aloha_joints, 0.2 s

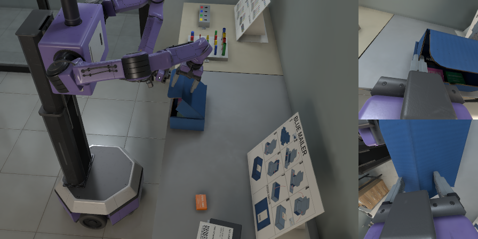R joints 109 10 61 72 -16 -104 -8, 497 -28 177, -32 -1 -95, 95 2 -32, 79. L joints 102 25 39 130 -144 -108 170, 483 107 106, 94 -3 -34, -2 -100 2, 3. Torso joints 757. Base. Camera 552 -1224 1175, -4 70 -71, 100 7 2
[1.783, 0.442, 0.686, 2.265, -2.509, -1.878, 2.960, 0.03, 1.909, 0.171, 1.070, 1.253, -0.274, -1.812, -0.145, 0.84, 0.757, 0.000, 0.000, 0.000]

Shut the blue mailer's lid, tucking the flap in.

[1.784, 0.444, 0.684, 2.265, -2.514, -1.871, 2.962, 0.05, 1.908, 0.171, 1.069, 1.259, -0.278, -1.805, -0.146, 0.84, 0.757, 0.000, 0.000, 0.000]
